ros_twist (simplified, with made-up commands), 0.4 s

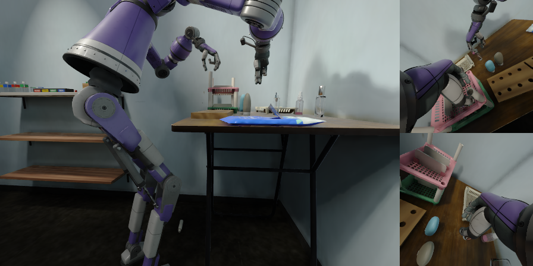R 517 -232 918, 0 0 -100, 87 50 0, 24, tips 15 27 124, 24 66 125, 7 66 125, -10 40 66. L 435 27 1004, 1 0 -100, -68 73 -1, 35, tips 15 -22 125, 24 -71 125, 7 -71 125, -10 -40 66. Base. Camera -280 -763 806, 62 77 -16, 78 -63 0

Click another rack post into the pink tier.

right_twist: {linear: {x: 0.000, y: 0.000, z: 0.000}, angular: {x: 0.00, y: 0.00, z: 0.00}}
right_gripper: {position: 0.024}
right_thumb: {thumb_x: 0.000, thumb_y: 0.000, thumb_z: 0.000}
right_index: {index_x: 0.000, index_y: 0.000, index_z: 0.000}
right_middle: {middle_x: 0.000, middle_y: 0.000, middle_z: 0.000}
right_ring: {ring_x: 0.000, ring_y: 0.000, ring_z: 0.000}
left_twist: {linear: {x: -0.021, y: 0.024, z: 0.002}, angular: {x: 0.00, y: 0.00, z: 0.00}}
left_gripper: {position: 0.029}
left_thumb: {thumb_x: 0.001, thumb_y: -0.011, thumb_z: -0.001}
left_index: {index_x: 0.000, index_y: 0.003, index_z: 0.000}
left_middle: {middle_x: 0.000, middle_y: 0.006, middle_z: -0.001}
left_ring: {ring_x: 0.000, ring_y: 0.000, ring_z: 0.000}
cmd_vel: {linear: {x: 0.000, y: 0.000}, angular: {z: 0.000}}
